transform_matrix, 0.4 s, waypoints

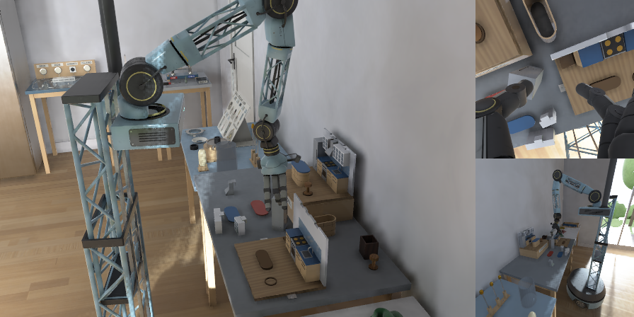R 524 122 197, 19 -4 -98, -25 -97 -1, 71, tips 0 -48 176, 30 125 157, 0 46 178, -30 125 157. Base. Camera 301 -1463 1046, 3 92 -40, 100 -5 -3
matrix: 0.949 -0.252 0.188 0.524 -0.249 -0.968 -0.041 0.122 0.192 -0.008 -0.981 0.197; gripper: 0.071; thumb: 0.000 -0.048 0.176; index: 0.030 0.125 0.157; middle: 0.000 0.046 0.178; ring: -0.030 0.125 0.157
base: 0.000 0.000 0.000

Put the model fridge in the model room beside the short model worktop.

matrix: 0.906 -0.408 -0.113 0.529 -0.404 -0.913 0.053 0.189 -0.124 -0.003 -0.992 0.212; gripper: 0.070; middle: 0.000 0.047 0.178
